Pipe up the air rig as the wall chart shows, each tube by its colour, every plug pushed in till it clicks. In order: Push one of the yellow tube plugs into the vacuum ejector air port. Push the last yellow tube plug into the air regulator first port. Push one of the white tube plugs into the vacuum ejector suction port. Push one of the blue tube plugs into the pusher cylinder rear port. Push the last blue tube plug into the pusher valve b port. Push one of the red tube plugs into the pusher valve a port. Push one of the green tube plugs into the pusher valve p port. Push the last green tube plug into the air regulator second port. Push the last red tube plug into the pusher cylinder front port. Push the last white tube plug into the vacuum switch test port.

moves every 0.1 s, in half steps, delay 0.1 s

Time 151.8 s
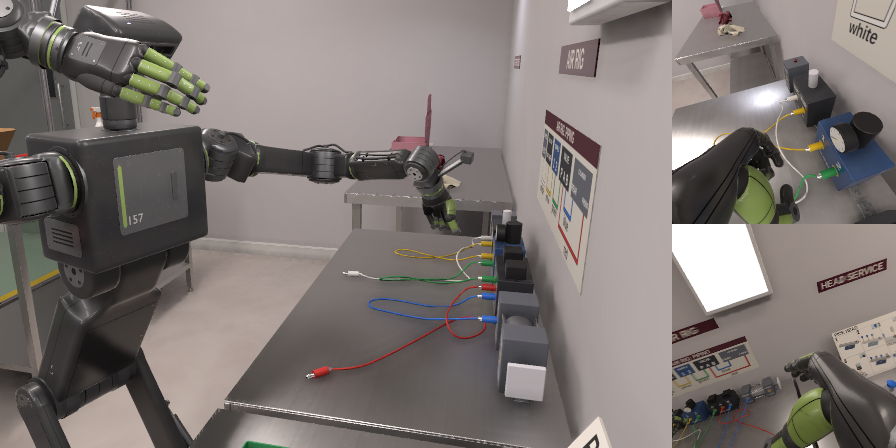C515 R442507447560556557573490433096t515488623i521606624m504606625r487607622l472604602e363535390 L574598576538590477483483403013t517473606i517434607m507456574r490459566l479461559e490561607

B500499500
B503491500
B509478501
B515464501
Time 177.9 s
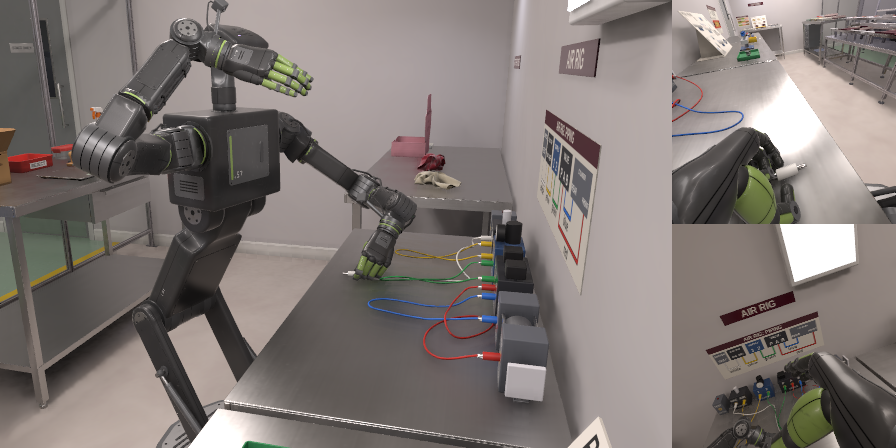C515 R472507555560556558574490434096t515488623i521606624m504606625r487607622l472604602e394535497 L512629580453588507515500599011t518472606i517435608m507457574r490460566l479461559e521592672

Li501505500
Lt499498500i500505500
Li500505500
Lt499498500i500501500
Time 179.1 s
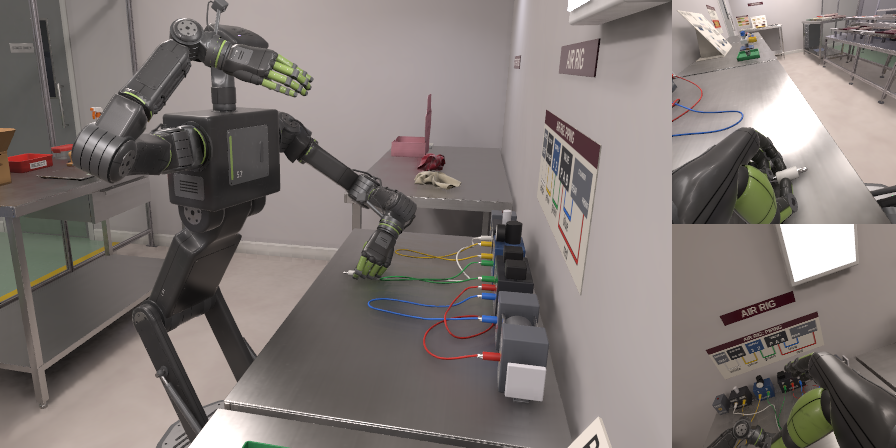C515 R472507555560556558574490434096t515488623i521606624m504606625r487607622l472604602e394535497 L512630580453588507515500599001t518466606i519443608m507457568r490460561l479460555e521593672

hold
L501490504m500500497r500499498l500499498
L504476507
L513462515500494500500t501481489i504519488m500499498r499499498
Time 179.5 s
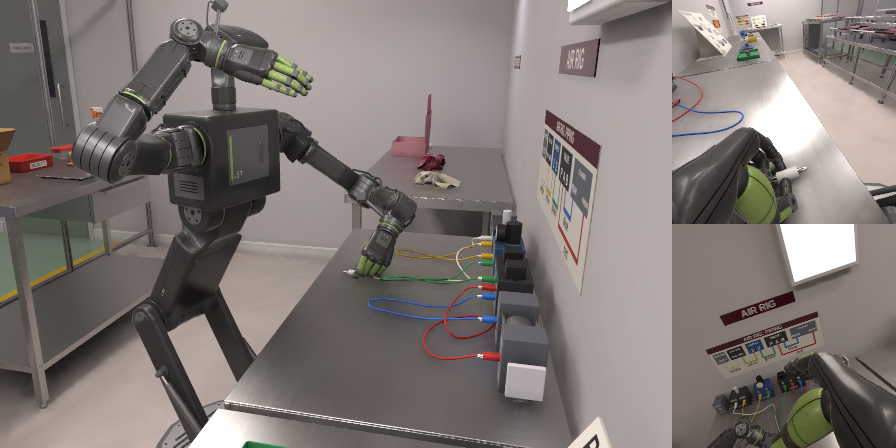C515 R472507555560556558574490434096t515488623i521606624m504606625r487607622l472604602e394535497 L512628580453588507515500599000t518465606i518443608m507457565r491460558l479460552e521592672

L522456526502486499500t501485492i503515491m500499498l500499498
L531456536504474499500t500490494i502511494r500499498
L536464543506462500500m500499499l500499499
L539474543507456502500r500498500
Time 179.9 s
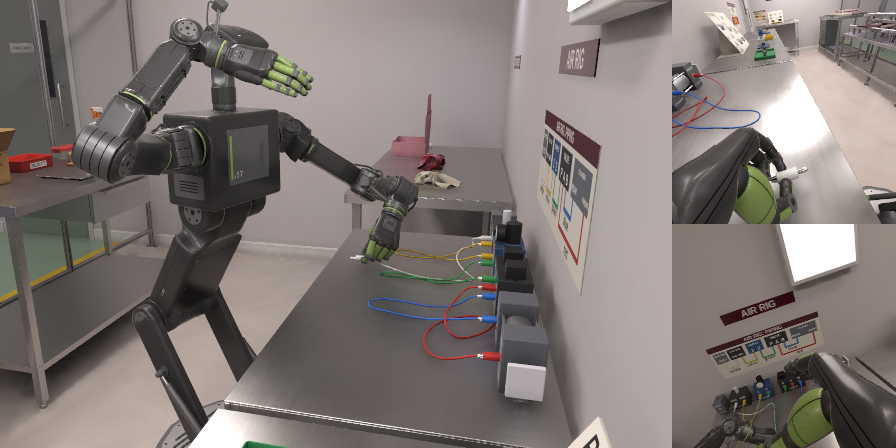C515 R472507555560556558574490434096t515488623i521606624m504606625r487607622l472604602e394535497 L518620585453588502500498600002t518466607i518443608m507456562r490459556l478459551e523589678

L539480543507456502500t501487493i503513493
L539484543508456503500t501489494i502512494r499498500
L539486543508454503500i502511494
L537488540508454503500t501489495
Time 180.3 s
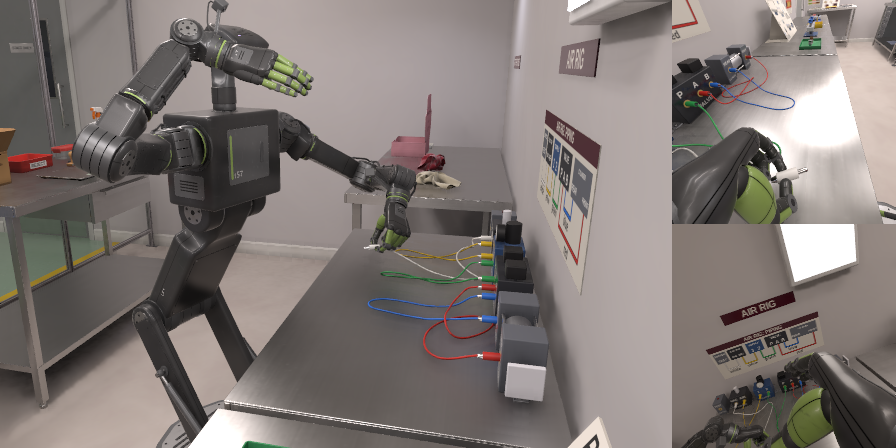C515 R472507555560556558574490434096t515488623i521606624m504606625r487607622l472604602e394535497 L527616594453588491467492594002t518466607i518443608m507455562r490457556l478458551e522585692

L535490538508456503500e493474548
L535492538507456505500
L535492538507454505500
L534494537507454505500
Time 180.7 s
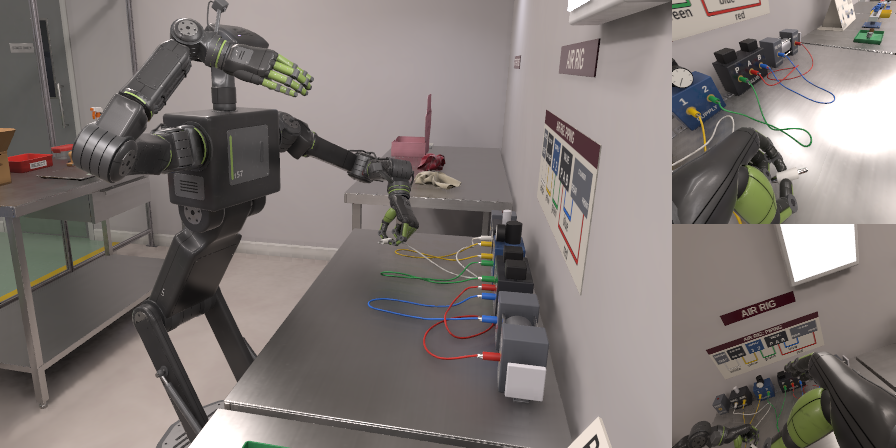C515 R472507555560556558574490434096t515488623i521606624m504606625r487607622l472604602e394535497 L535614602456587479437486577002t518466607i518444608m507455562r490457556l478458550e520579702

L534494537505454506500
L534496537504454505500
L534496537504454505500
L533496535504454507500
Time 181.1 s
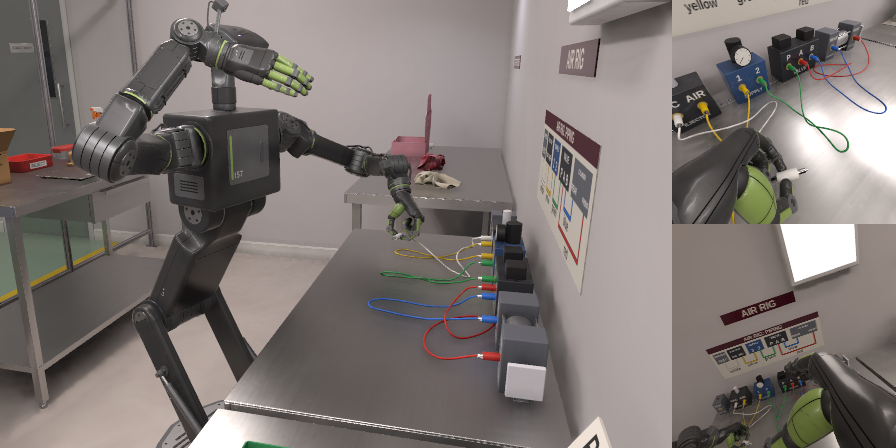C515 R472507556560556558574490434096t515488623i521606624m504606625r487607622l472604602e394535497 L543613610462587468415482550002t518466607i518444608m507455562r490457556l478458550e518576710

L533496535502454509500
L531498534502456509500
L533500535504456507500
L533498535504454507500
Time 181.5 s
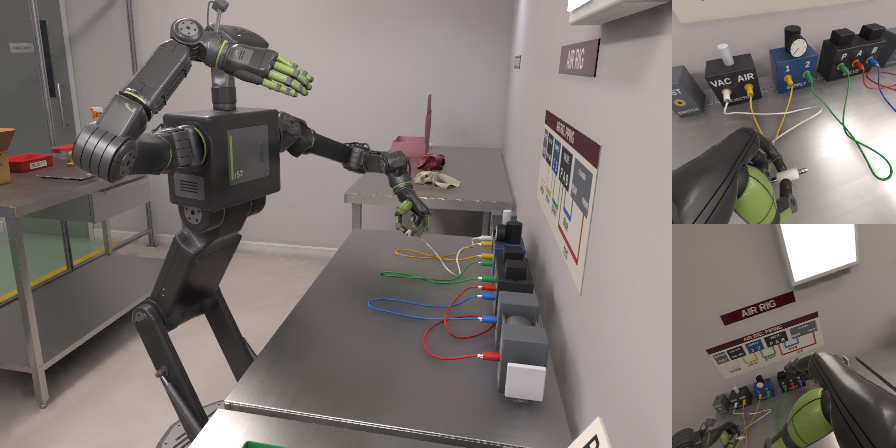C515 R472507556560556558574490434096t515488623i521606624m504606625r487607622l472604602e394535497 L551612617470585457405476519002t518466607i518444608m507455562r490457556l478458550e516574714

L531498534501454507500
L533500532499454508500
L534500534499454508500
L534500534500454506500
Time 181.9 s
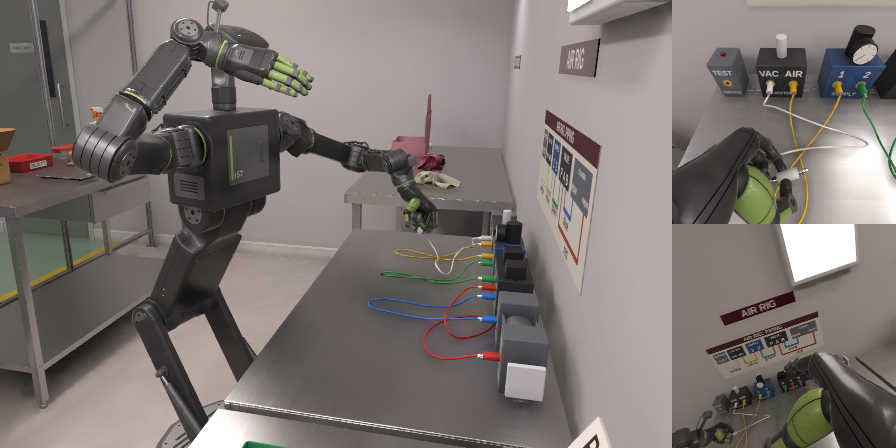C515 R472507556560556558574490434096t515488623i521606624m504606625r487607622l472604602e394535497 L559612624481584449406470485002t518466607i518444608m507455562r490457556l478458550e515573715

L533500532500454506500
L534500531498454507500
L536500533497454508500
L536502533495456507500e505500493
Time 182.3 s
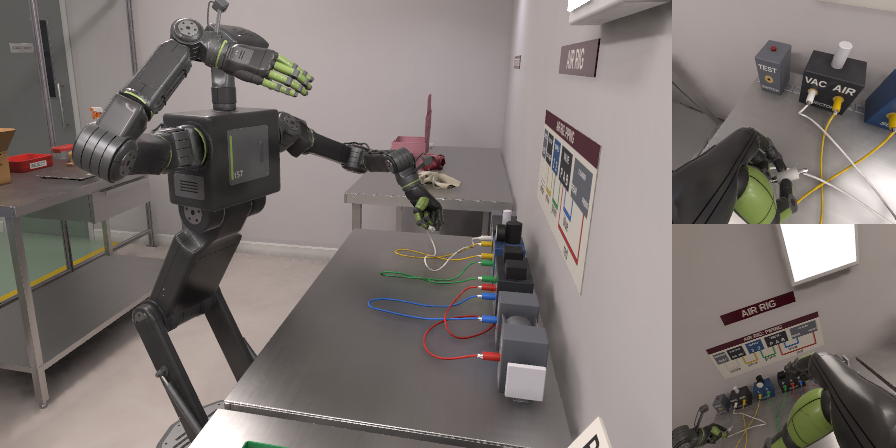C515 R472507556560556558574490434096t515488623i521606624m504606625r487607622l472604602e394535497 L567613631496583444418465454002t518466607i518444608m507455562r490457556l478458550e515574715

L536502533497456505500e506500492
L539502533497454505500
L540504531495454507500
L540504531494454505500
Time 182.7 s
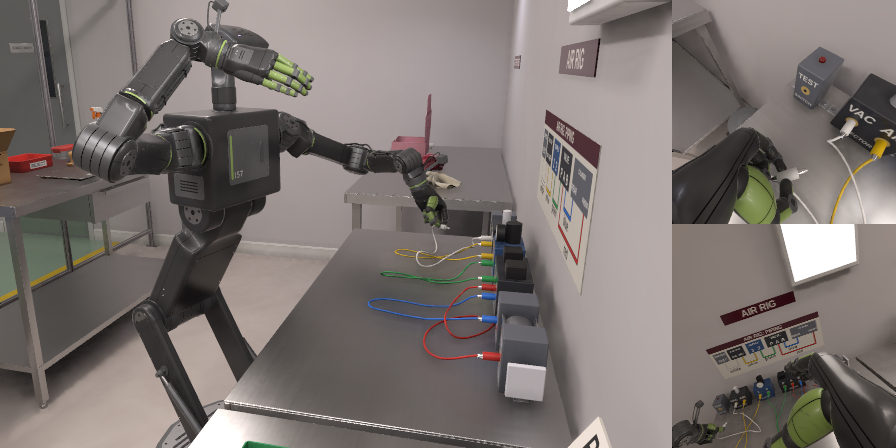C515 R472507556560556558574490434096t515488623i521606624m504606625r487607622l472604602e394535497 L577614638512581442440460431002t518466607i518444608m507455562r490457556l478458550e516575713

L543504532494454502500
L546504532494456502500
L549506529495456504500
L552508527495464504500
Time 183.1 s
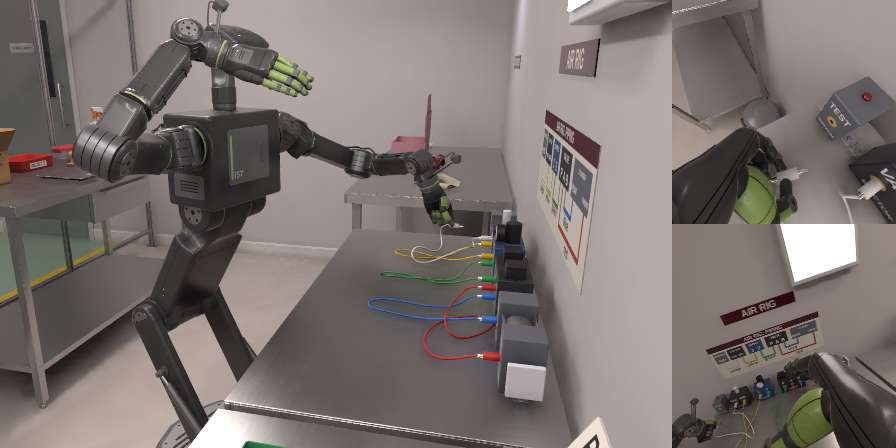C515 R472507556560556558574490434096t515488623i521606624m504606625r487607622l472604602e394535497 L587615645529579446467455417002t518466607i518444608m507455562r490457556l478458550e518577709

L556508523497478500500
L553508515499490498500
L543506508t501487493i502513492
L525504502t501485492i503514491
